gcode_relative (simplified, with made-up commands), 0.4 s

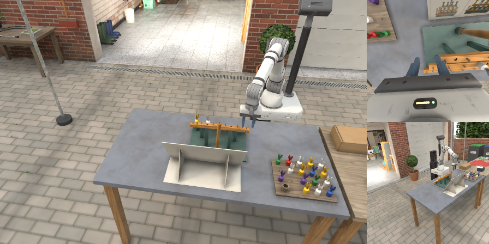R 567 -240 226, -1 0 -100, -5 -100 0, 42. Base. Camera 1703 -465 1126, -78 -10 -62, -11 99 -1

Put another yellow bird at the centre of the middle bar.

G91 G1 X39.5 Y86.3 Z-21.5
